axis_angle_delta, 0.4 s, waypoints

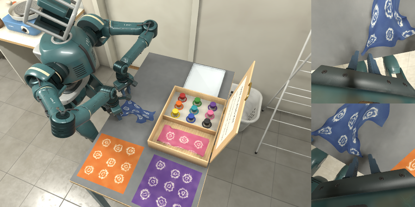R 327 -106 33, 4 5 -100, 76 -65 0, 30. L 293 55 30, 1 0 -100, -43 -90 0, 26. Base. Camera 845 -687 1091, -27 55 -79, 92 39 -5

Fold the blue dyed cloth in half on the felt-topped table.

right position: -0.3 0.7 -1.8; rotation: 0.06 -0.07 1.00 15.0
left position: 0.0 0.0 -1.5; rotation: -0.09 -0.99 0.06 0.9
